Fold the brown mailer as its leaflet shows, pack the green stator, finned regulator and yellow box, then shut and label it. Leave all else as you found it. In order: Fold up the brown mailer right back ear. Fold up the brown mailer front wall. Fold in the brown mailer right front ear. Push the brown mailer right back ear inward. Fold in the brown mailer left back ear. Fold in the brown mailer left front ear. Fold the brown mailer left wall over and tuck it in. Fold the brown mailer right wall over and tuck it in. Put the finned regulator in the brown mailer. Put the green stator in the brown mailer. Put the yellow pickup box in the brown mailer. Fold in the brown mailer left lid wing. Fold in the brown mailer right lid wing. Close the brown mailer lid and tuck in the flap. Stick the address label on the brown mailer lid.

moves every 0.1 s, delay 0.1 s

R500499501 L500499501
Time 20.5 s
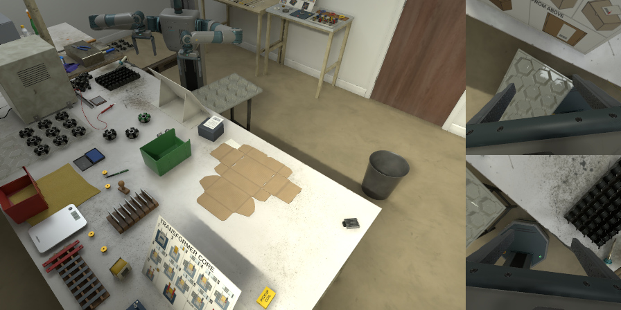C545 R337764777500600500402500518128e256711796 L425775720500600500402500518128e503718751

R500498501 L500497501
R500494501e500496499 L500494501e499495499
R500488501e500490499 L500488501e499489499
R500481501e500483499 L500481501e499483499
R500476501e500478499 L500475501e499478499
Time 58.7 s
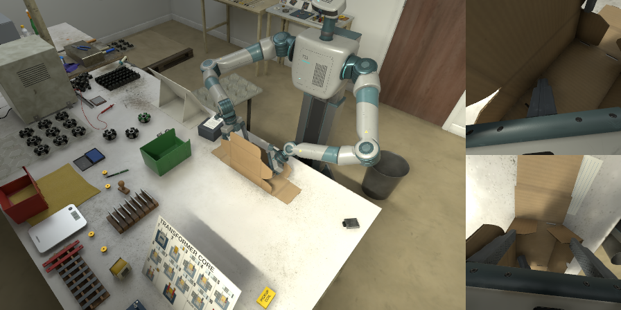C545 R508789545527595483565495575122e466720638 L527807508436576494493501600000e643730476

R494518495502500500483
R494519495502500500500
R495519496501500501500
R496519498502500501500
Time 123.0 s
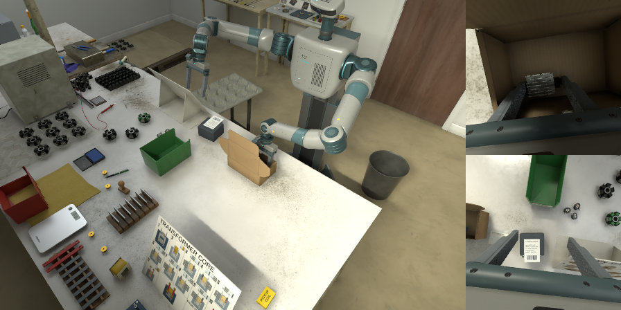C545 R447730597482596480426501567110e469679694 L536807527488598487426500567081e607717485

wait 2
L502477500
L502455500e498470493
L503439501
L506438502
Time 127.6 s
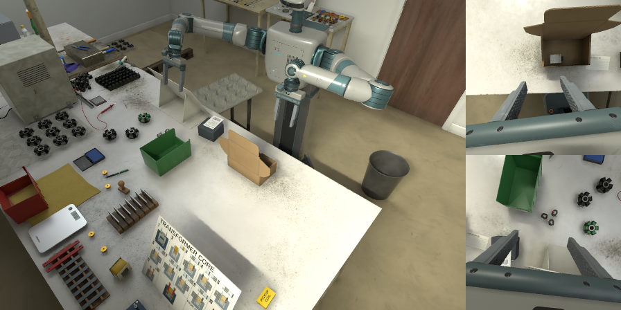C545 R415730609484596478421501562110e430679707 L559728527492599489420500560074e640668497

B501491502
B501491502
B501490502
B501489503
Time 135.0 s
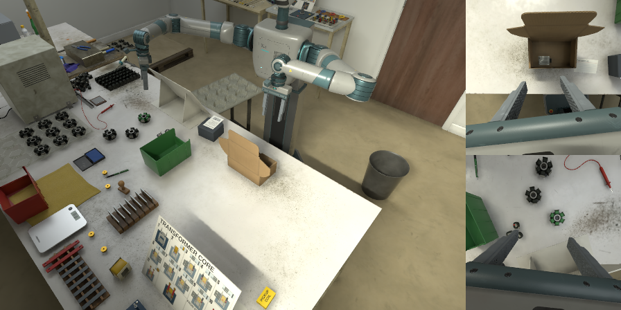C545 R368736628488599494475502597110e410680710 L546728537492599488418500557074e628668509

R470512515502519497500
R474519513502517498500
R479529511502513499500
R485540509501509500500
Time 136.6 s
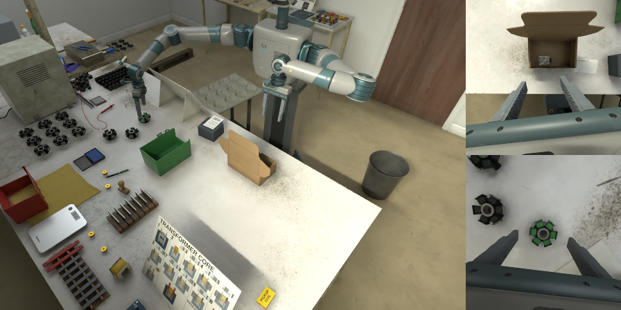C545 R353788637491600500501500600110e408695701 L546728537492599489418500557074e628668509

hold
R501511500500502500500
R500530500500503500500
R500545500500503500500
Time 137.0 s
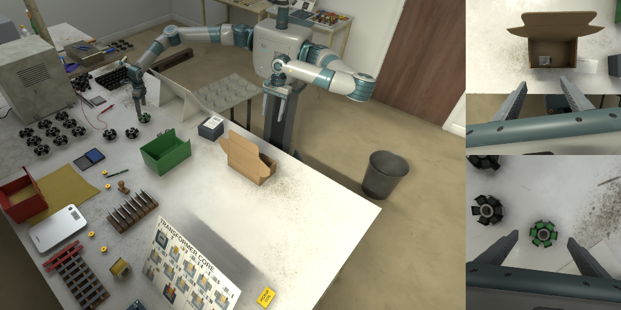C545 R353791636491600501503500600110e408695701 L546728537492599489418500557074e628668509

R500548500
R501537501
R501521501
R501508501
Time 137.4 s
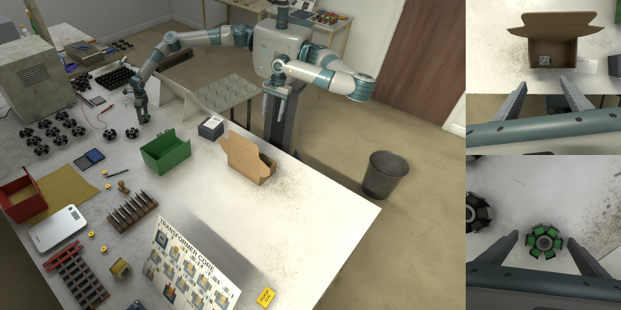C545 R352806636492600501504499600110e408702695 L546728537492599489418500557074e628668509

hold
hold
R501498500500501500478
hold
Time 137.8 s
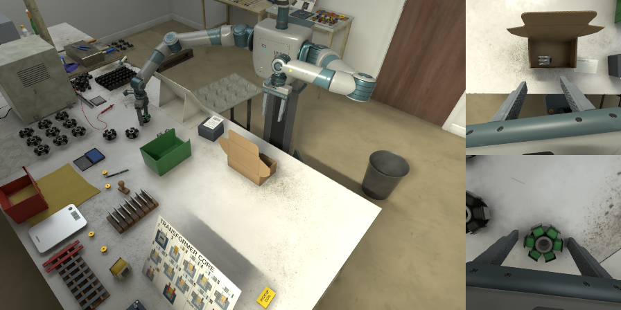C545 R352808636491600501505500600093e408703695 L546728537492599489418500557074e628668509

hold
hold
R502498500500500501479
hold
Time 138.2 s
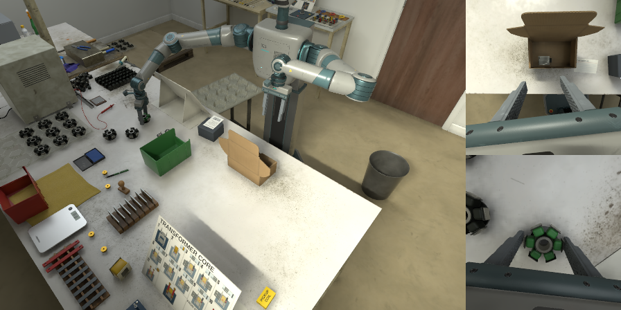C545 R352808636491600501505500600081e408703695 L546728537492599489418500557074e628668509

hold
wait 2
R501495500 L505501499500499500500
R502475500 L521507489498495501500
R502453499 L540514479496490501500
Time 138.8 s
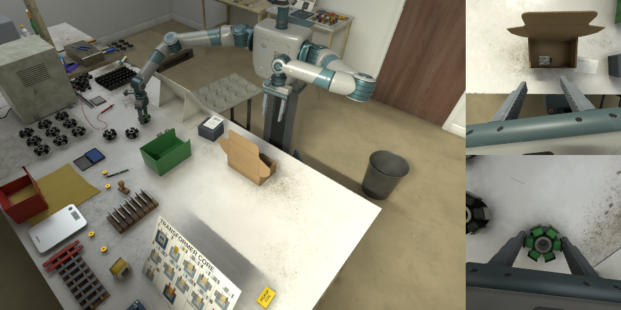C545 R352807636491600501505499600081e408703695 L546728536492599488418500557074e629668509

R504435498499500500500e499472514 L555519471495486501500
R505429498e499473512 L560521469494485502500
R504429499 L559522469494485502500
R503431499 L558522469494485501500
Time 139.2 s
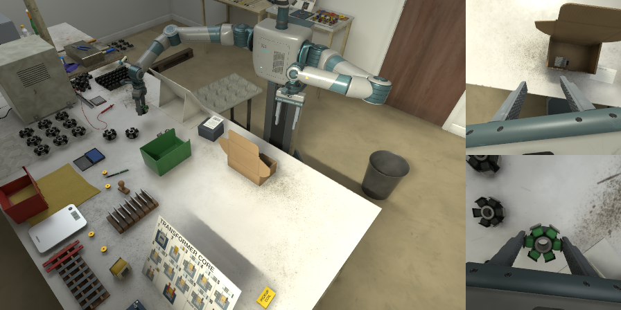C545 R353783636491600500505500600081e408693702 L567736525493598480408501540074e654676515

R502432499 L557521469494485501500e558517529
R503433499 L558522469494485501500
R504432499 L559522469494485501500
R506434498500499500500 L560522469495484501500
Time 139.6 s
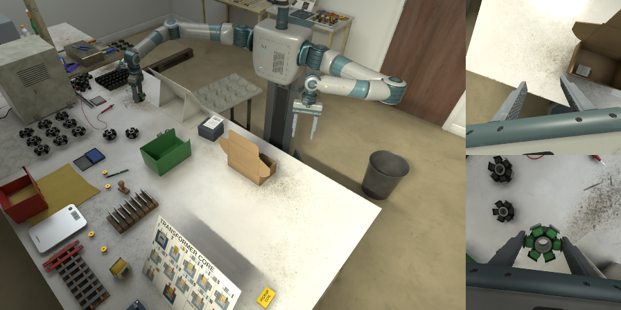C545 R354760635491600500505500600081e409686705 L587744513496596472403502523074e675683527

R511440495500498500500 L559521468494484501500
R517449492500497500500 L559521469494485501500
R527460488500495500500 L559521469494485501500
R536470485500493499500 L559521469494485501500
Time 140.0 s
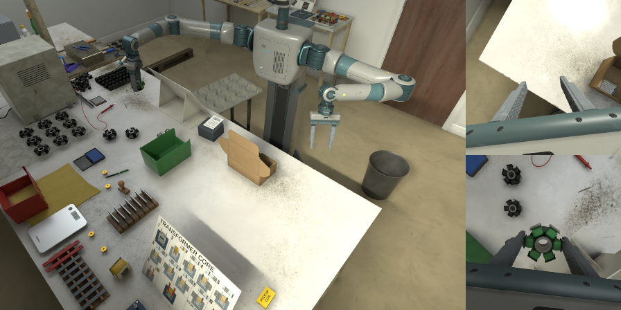C545 R359741633491600500502501600081e409681706 L608752502500594466400501503074e691688541

R547481481500491499500e501492501 L558521469494485501500
R554489478500490499500 L555520471494486501500
R559495476499488499500 L539513480496490500500
R562498475499488499500 L520506491497495500500
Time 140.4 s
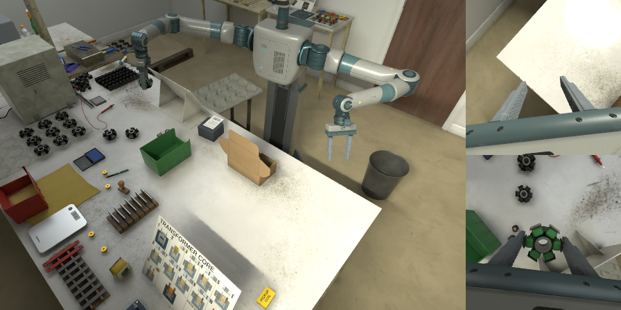C545 R377736625491600499490501599081e410679707 L627759492505592461401500486074e700689553

R563499475499488499500
R563500475499488499500
R562500475499487499500e497495482 L500499501500500500500
R563500475499487499500e497492478
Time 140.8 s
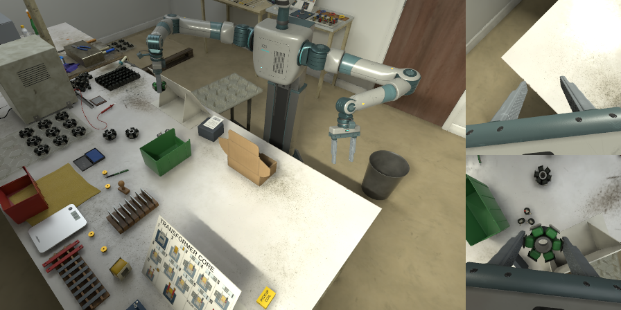C545 R398737616491600496475501597081e409679703 L628759491506591460401500485074e701689554

R563500474500488499500
R563501475500488499500
R561504473499488499500
R559507472499489499500
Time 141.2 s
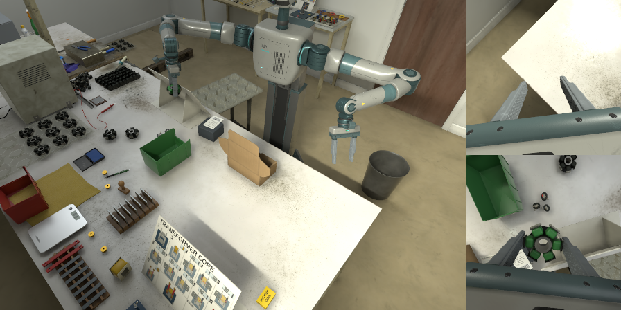C545 R420738607492600495461502592081e408677693 L628760491506591460401500485074e701689554

R557510471500490499500
R556514471500490499500e500498450
R555518469500491499500e502500446
R553521468500491499500e504501445
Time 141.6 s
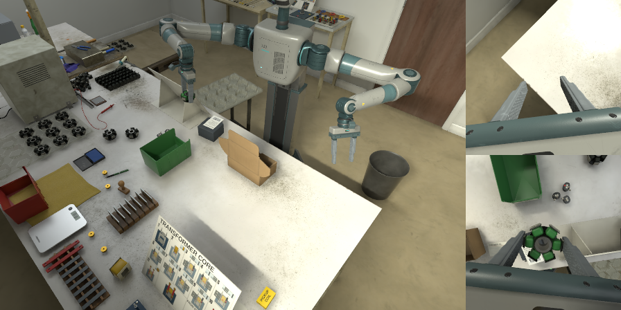C545 R440743596493600494450502586081e407676676 L628759491506591460401500485074e701689554

R552523468500492500500
R551524468500492500500
R550524467500492500500
R550524467500492500500
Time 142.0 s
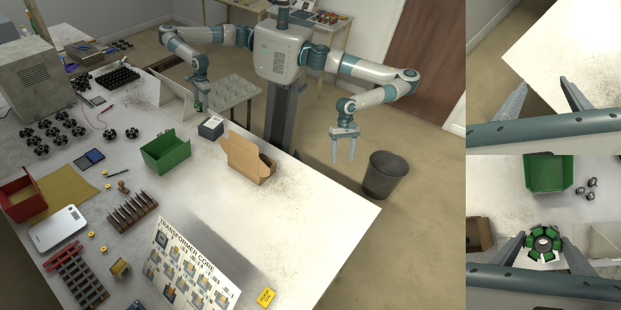C545 R458752583493600494441501581081e411679654 L628760491506591460401500485074e701689554

R550524467500492500500e520513440
R550524467499492500500e524512441
R551524468500492500500
R550524468500493500500
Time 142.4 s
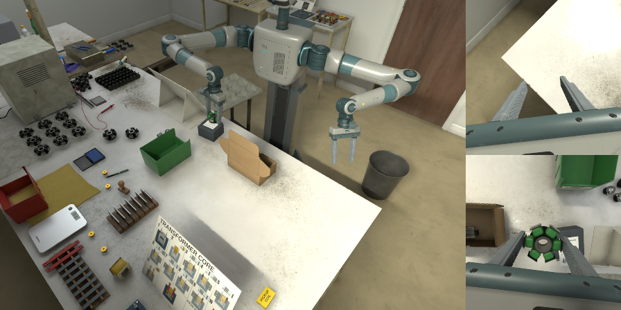C545 R476761571493600494434500575081e419683632 L628760491506591460401500485074e701689554

R549524467500493500500
R548523465499493500500
R545523462499495500500
R543522459499496500500
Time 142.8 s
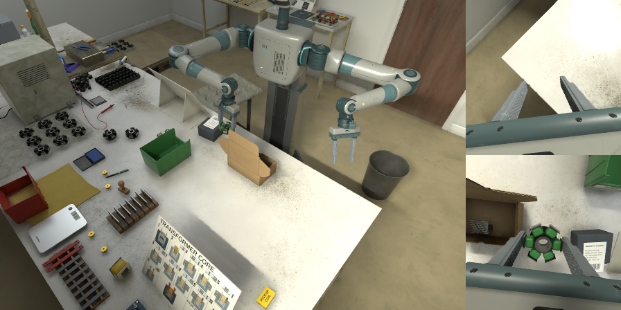C545 R494771558494600494428499569081e431690613 L628760491506591460401500485074e701689554

R540521456
R538520453
R536520452
R533519454
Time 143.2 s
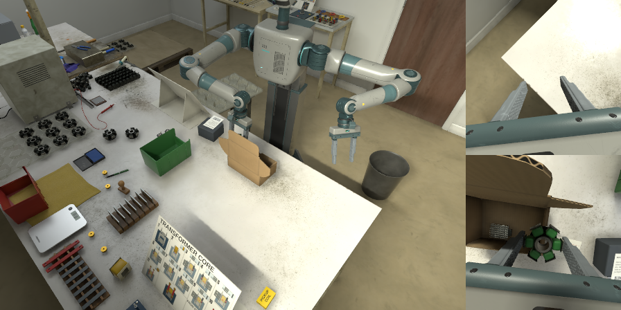C545 R508779541494600495427499568081e447697598 L628760491506591460401500485074e701689554

R523512469
R510504485
hold
hold
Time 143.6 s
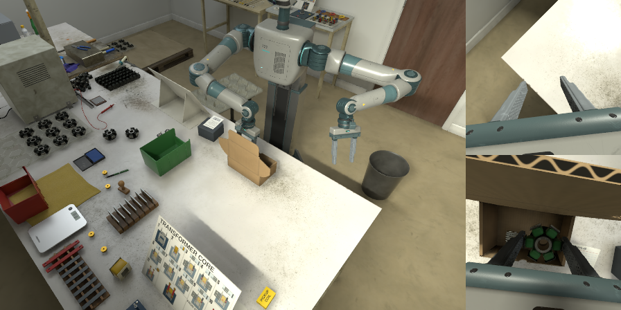C545 R514783533494600494426499568081e455699593 L628760491506591460401500485074e701689554

hold
R500498501
hold
R500498501
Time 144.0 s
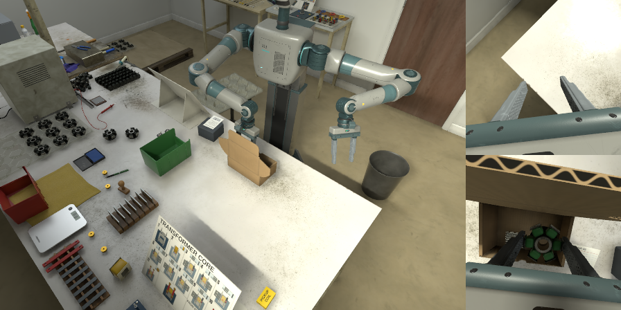C545 R514783533494600494427500568081e455700593 L628760491506591460401500485074e701689554

R499498501
hold
R499498501
hold
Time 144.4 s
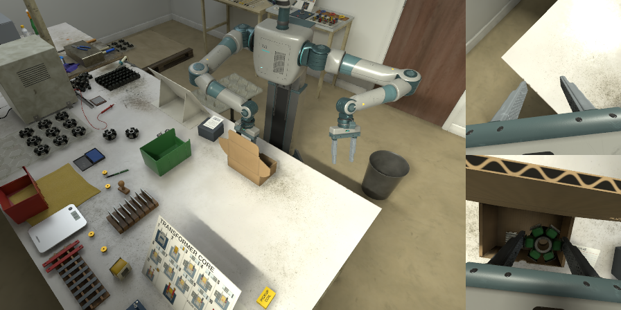C545 R513783533494600494427500568081e455700593 L628760491506591460401500485074e701689554

hold
R500516496
R499535491
R499548492
R499548495
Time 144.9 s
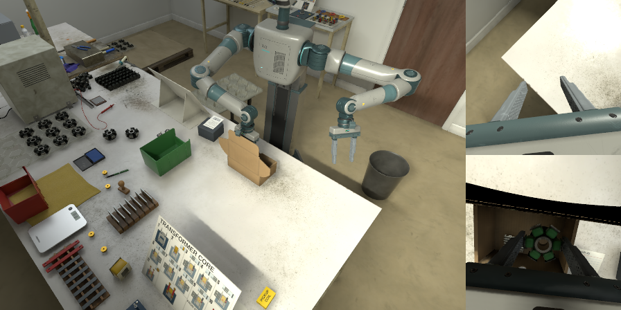C545 R513791530494600494427500568081e457703592 L628760491506591460401500485074e701689554

R500542500
R500533502
R500520502
R500510501500500500510
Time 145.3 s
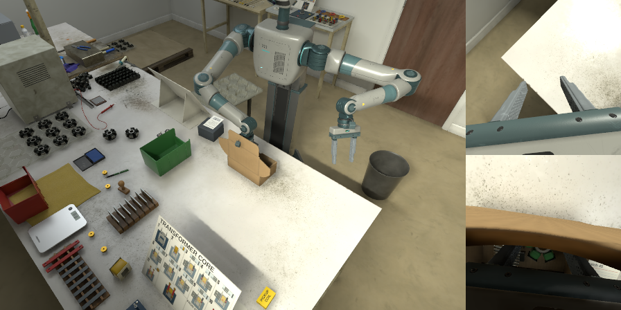C545 R513806530494600494427500568081e460714593 L628760491506591460401500485074e701689554

R500503501500500500509
hold
hold
hold
hold
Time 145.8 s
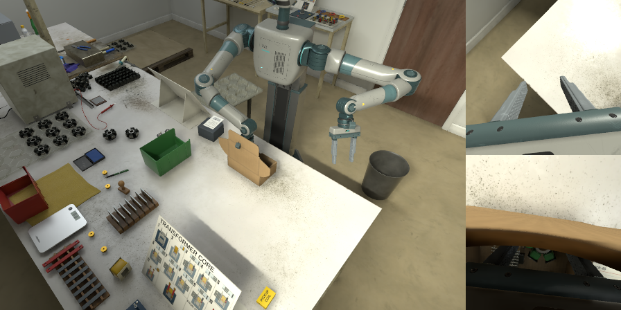C545 R513808530494600494427500568090e461715593 L628760491506591460401500485074e701689554

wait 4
R499498502
hold
hold
R500499501
hold
R500496501
R501478503
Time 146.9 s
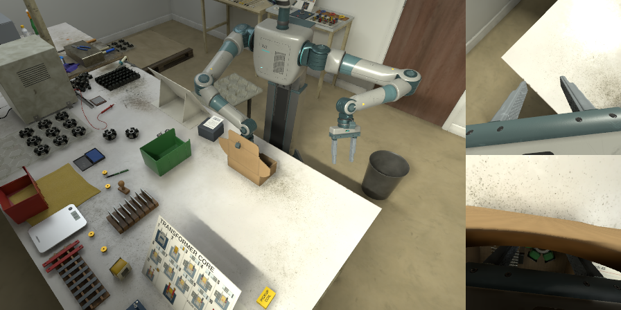C545 R513807530494600494427500568090e461715593 L628760491506591460401500485074e701689554

R503458505
R507444509
R509442514
R502450521500500500500
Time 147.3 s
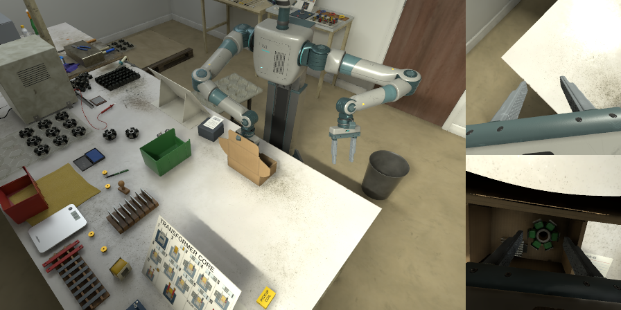C545 R515791532494600493427500568090e457704592 L628760491506591460401500485074e701689554

R492460528500499500491
R478472537500498501500
R469479543499497501493e462480527
R463484547499497501500
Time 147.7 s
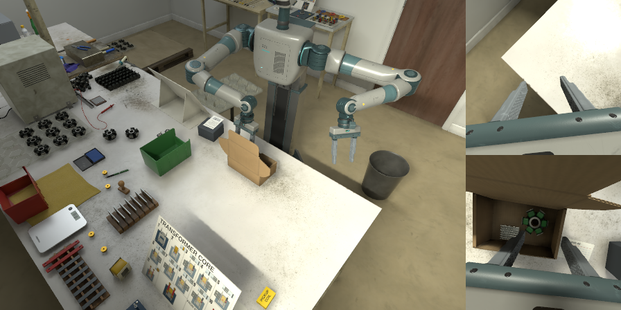C545 R509779543493599492425500566074e447696599 L628760491506591460401500485074e701689554

R462485548499497501492
R462486549499497501500
R462486549499497502493
R462487548
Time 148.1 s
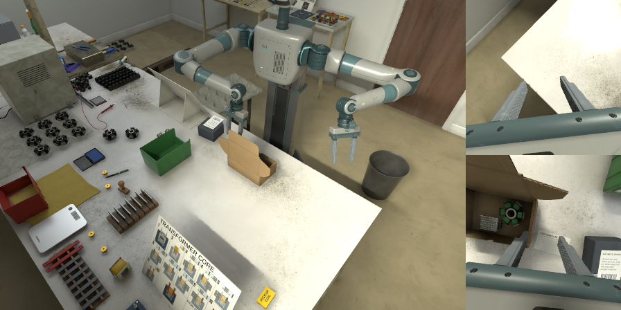C545 R496774560492599489423501563059e431691613 L628760491506591460401500485074e701689554

R462487548500498502492
R462487548500497501500
R462486548499497501489
R462486548499497501500
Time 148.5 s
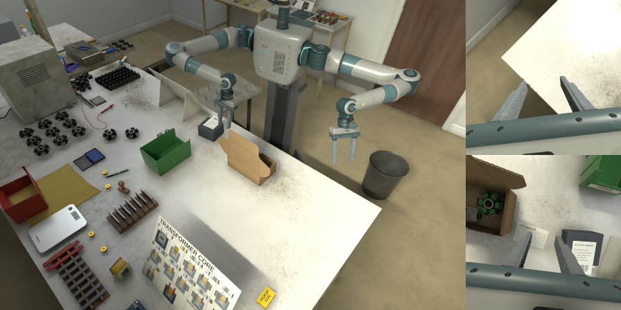C545 R483769577491599487421500561040e419687632 L628760491506591460401500485074e701689554

R465487546499497502500e475489556
R476491532e485491538
R488495516e493493518 L500499501
hold
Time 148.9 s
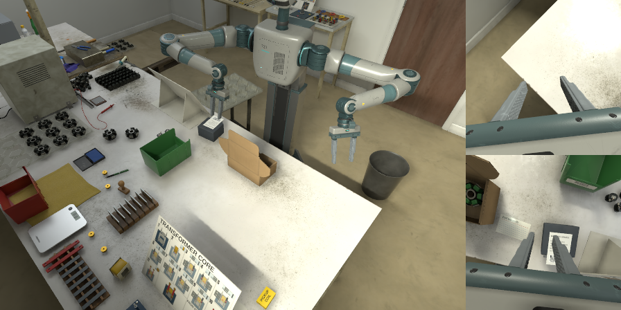C545 R473766589490598485419500559040e413685646 L628759491506591460401500485074e701690554

hold
hold
hold
hold
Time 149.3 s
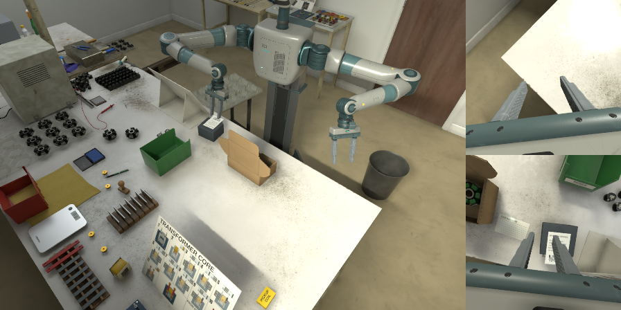C545 R473766589489598486419500559040e412684647 L628760491506591460401500485074e701689554

B499502498
B497507493
B495514486
B492522478
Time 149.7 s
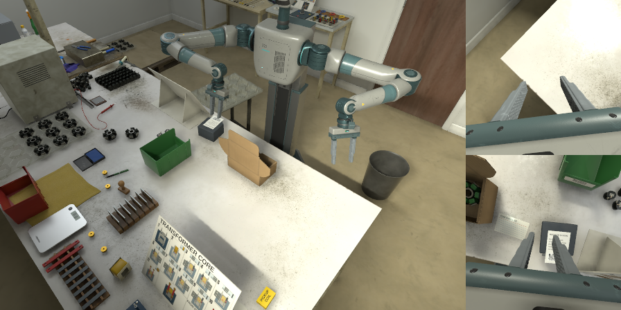C545 R474766590489598486420500560040e415684650 L627759489505591460401500487074e702689550

B490530470
B488537463
B485543457
B483549451
